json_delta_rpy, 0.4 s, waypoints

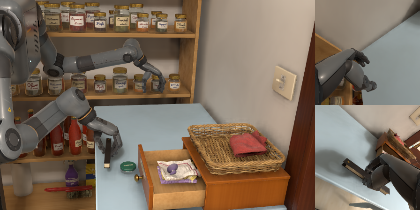R 361 -92 54, 2 0 -100, 100 -4 2, 12, tips 17 35 122, 25 63 124, 6 63 124, -14 63 121. L 586 343 126, 0 -1 -100, -99 -12 0, 62, tips 17 -7 123, 27 -86 124, 6 -86 125, -16 -86 121. Base. Camera 342 -1144 630, 17 92 -36, 99 -16 4

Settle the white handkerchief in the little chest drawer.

{"right": {"position": {"x": 0.8, "y": -0.9, "z": 23.6}, "rotation": {"roll": -0.2, "pitch": 0.9, "yaw": 0.4}, "grip": 0.00, "thumb": {"thumb_x": 1.0, "thumb_y": 8.9, "thumb_z": -2.9}, "index": {"index_x": -1.0, "index_y": -6.8, "index_z": -2.0}, "middle": {"middle_x": 0.0, "middle_y": -2.4, "middle_z": -0.9}, "ring": {"ring_x": 0.0, "ring_y": -0.7, "ring_z": 0.2}}, "left": {"position": {"x": 0.1, "y": 0.1, "z": 0.2}, "thumb": {"thumb_x": 0.2, "thumb_y": 0.0, "thumb_z": 0.0}, "index": {"index_x": -0.4, "index_y": -0.3, "index_z": 0.0}, "middle": {"middle_x": 0.0, "middle_y": -0.4, "middle_z": 0.0}, "ring": {"ring_x": 0.3, "ring_y": -0.4, "ring_z": 0.0}}}
